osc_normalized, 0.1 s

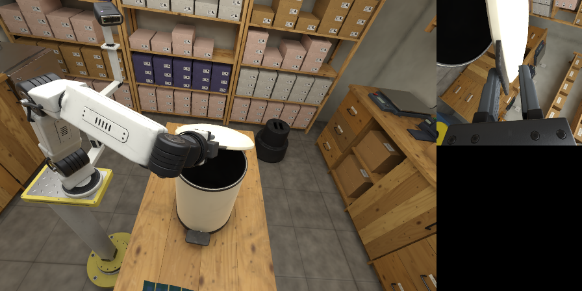R 570 -79 507, 35 75 -56, 4 59 81, 20. Camera 557 -432 859, 7 70 -71, 99 2 12

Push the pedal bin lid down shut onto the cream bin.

[-0.010, -0.057, -0.124, 0.103, 0.002, 0.006, 0.42]
